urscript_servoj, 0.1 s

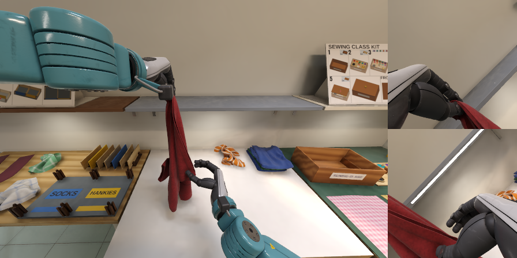R joints 32 24 -56 127 -34 -56 149, 500 0 1041, 56 83 0, 83 -56 0, 36, tips 15 21 124, 21 72 125, 4 72 125. L joints 147 35 -104 119 54 -65 88, 532 68 1286, 62 -13 -77, -75 16 -64, 0, tips 16 -42 125, 22 -53 126, 3 -46 125. Torso joints 283. Base. Head 0 28. Camera 169 0 1367, 89 0 -46, 0 -100 0
servoj([0.5593, 0.4247, -0.9780, 2.2129, -0.6020, -0.9750, 2.6024]) # right
rq_move(160) # right
set_thumb([0.015, 0.021, 0.124]) # right
set_index([0.021, 0.072, 0.125]) # right
set_middle([0.004, 0.072, 0.125]) # right
servoj([2.5601, 0.6186, -1.8211, 2.0814, 0.9378, -1.1281, 1.5420]) # left
rq_move(255) # left
set_thumb([0.016, -0.042, 0.125]) # left
set_index([0.022, -0.053, 0.126]) # left
set_middle([0.003, -0.046, 0.125]) # left
set_torso([0.283])
set_base([0.000, 0.000, 0.0000])
set_head([-0.0007, 0.4803])

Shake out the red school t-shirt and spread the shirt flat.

servoj([0.5525, 0.4343, -0.9748, 2.2237, -0.6015, -0.9746, 2.6021]) # right
set_thumb([0.015, 0.022, 0.124]) # right
set_index([0.021, 0.073, 0.126]) # right
servoj([2.5207, 0.7120, -1.8057, 2.0801, 0.9495, -0.9491, 1.4086]) # left
set_thumb([0.019, -0.074, 0.109]) # left
set_index([0.019, -0.030, 0.115]) # left
set_middle([0.005, -0.036, 0.119]) # left
